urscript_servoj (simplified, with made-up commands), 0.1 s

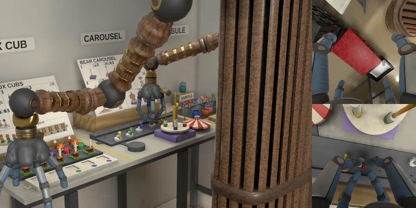R joints 39 70 -106 79 72 -71 -13, 728 -218 863, 0 0 -100, 51 86 0, 34, tips 0 -27 179, 27 0 179, 0 27 179, -26 0 179. L joints -3 42 101 117 -42 -102 -23, 250 653 900, 0 0 -100, 0 -100 0, 195, tips 0 110 179, 110 0 179, 0 -110 179, -110 0 179. Torso joints 485. Base. Camera -885 1140 1487, 73 -63 -25, -65 -76 0
right: servoj([0.6817, 1.2132, -1.8570, 1.3861, 1.2499, -1.2361, -0.2241])
right: rq_move(211)
right: set_thumb([0.000, -0.027, 0.179])
right: set_index([0.027, 0.000, 0.179])
right: set_middle([0.000, 0.027, 0.179])
right: set_ring([-0.026, 0.000, 0.179])
left: servoj([-0.0609, 0.7395, 1.7685, 2.0350, -0.7400, -1.7844, -0.3960])
left: rq_move(0)
left: set_thumb([0.000, 0.110, 0.179])
left: set_index([0.110, 0.000, 0.179])
left: set_middle([0.000, -0.110, 0.179])
left: set_ring([-0.110, 0.000, 0.179])
set_torso([0.485])
set_base([0.000, 0.000, 0.0000])

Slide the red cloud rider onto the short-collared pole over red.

right: servoj([0.6791, 1.1982, -1.8652, 1.3711, 1.2362, -1.2184, -0.2277])
right: set_ring([-0.027, 0.000, 0.179])
left: servoj([-0.0610, 0.7387, 1.7703, 2.0340, -0.7384, -1.7833, -0.3961])
set_base([0.000, 0.000, -0.0002])
